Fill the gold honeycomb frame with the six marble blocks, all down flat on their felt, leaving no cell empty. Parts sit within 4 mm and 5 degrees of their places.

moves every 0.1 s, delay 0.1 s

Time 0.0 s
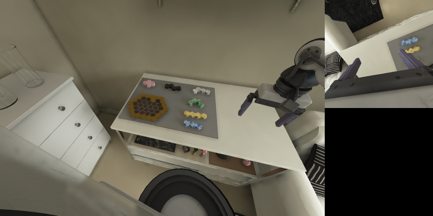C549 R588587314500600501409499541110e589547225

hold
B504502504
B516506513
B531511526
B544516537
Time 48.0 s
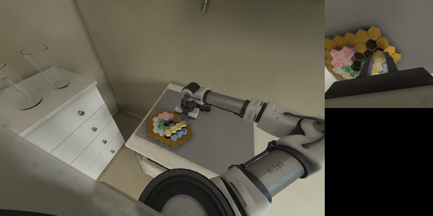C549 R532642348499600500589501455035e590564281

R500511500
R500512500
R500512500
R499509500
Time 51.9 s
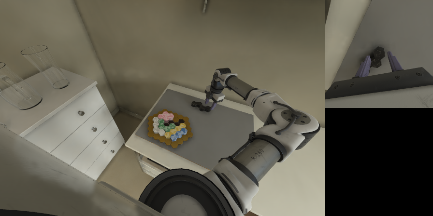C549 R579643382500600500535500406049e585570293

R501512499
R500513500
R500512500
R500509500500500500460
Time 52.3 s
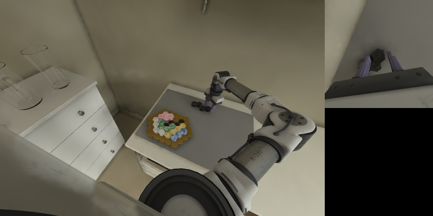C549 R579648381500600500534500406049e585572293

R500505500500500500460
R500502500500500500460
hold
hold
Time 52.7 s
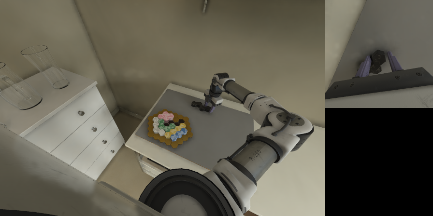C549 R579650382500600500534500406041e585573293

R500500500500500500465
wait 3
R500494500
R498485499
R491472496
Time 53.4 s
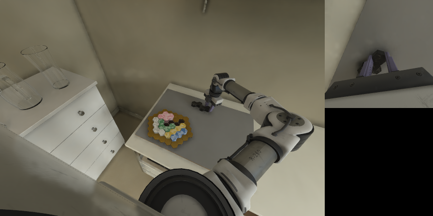C549 R579650381500600500534500406035e585573293

R482465490500497501500
R466470482500488501500
R453482474500478501500e507489484
R446492471500473501500
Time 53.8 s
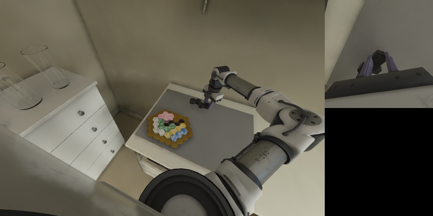C549 R572638378500600500541500409035e586565290

R445497470500471501500
R445499471500471501500
R447501471500472501500
R453503475500476501500
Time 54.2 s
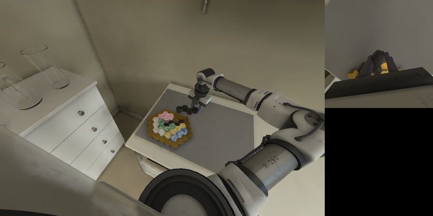C549 R549636366501600500573500432035e588563285

R461505479500482501500
R474507486500489501500
R486508492
R494505497
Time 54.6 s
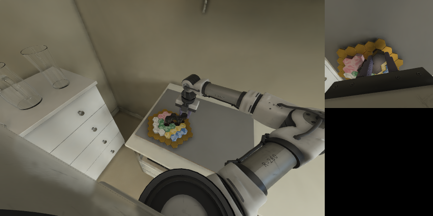C549 R533638357501600501589500454035e587563287

hold
hold
R500499500500500501500
hold
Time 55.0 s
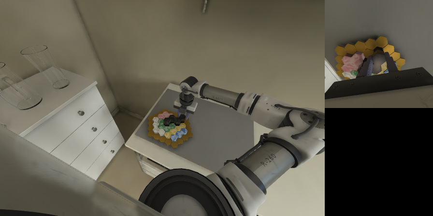C549 R532640356500600501589500454035e587563287

hold
R500501500
R499504500
R499509500500499500500
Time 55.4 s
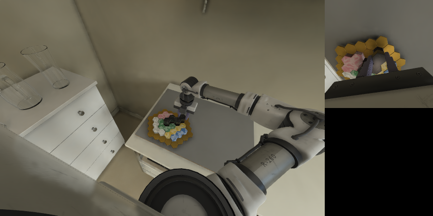C549 R532640357499600501589501454035e588564287

R500513500
R500515500
R499514500
R499510500
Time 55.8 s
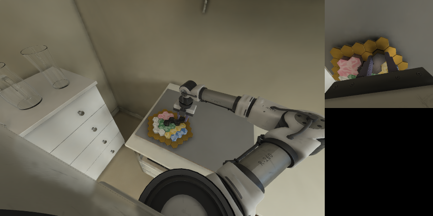C549 R532646357500600501589500455035e587566288

R500505499
R501502499
hold
R500500500
hold
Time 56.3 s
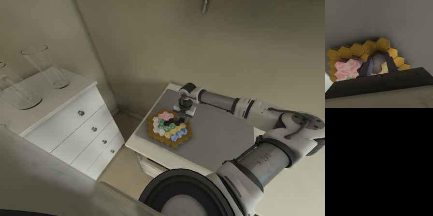C549 R532648357500600501589501455035e587568288

hold
R500501500500500500510
R500501500500500500507
hold
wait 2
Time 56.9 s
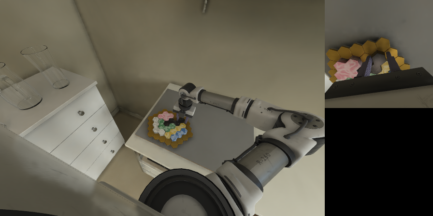C549 R532648357500600501589500455042e587568289

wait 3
R500494500
R500486500
R501473499
R503462497500500500540
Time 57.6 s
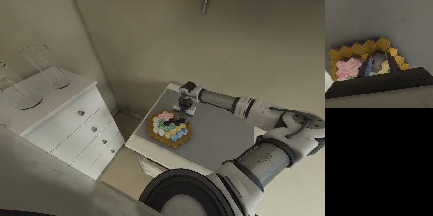C549 R532646357500600501589501455042e587566288

R510455491500500500540
R518453483500500500540
R527459474499500500540e512483460
R532467467499500500540e513487452
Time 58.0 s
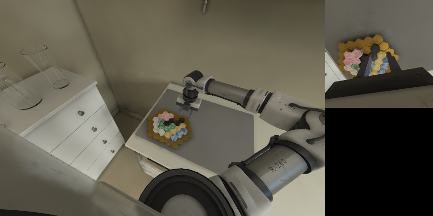C549 R535629353500600501589501455051e589557280

R535476465499500501540
R534481466500500500530
R529485471
R523489476
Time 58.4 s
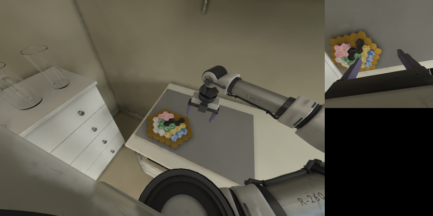C549 R549617339500600501589501455109e593553260

R516493484
R510496490
R504498496
R501499499
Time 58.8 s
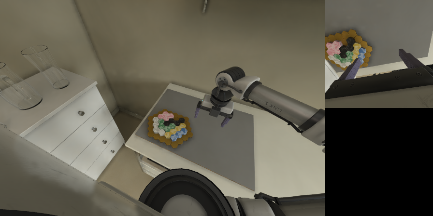C549 R556614331500600501590501456110e594552248

hold
hold
hold
hold
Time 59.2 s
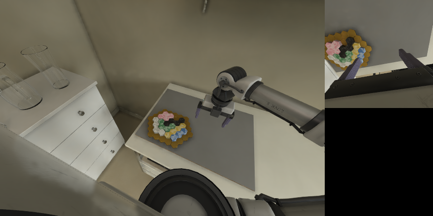C549 R556613331500600501590500456110e594551248

hold
hold
hold
hold
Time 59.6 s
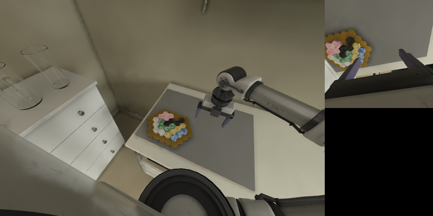C549 R556614331500600501590500455110e594551248

done
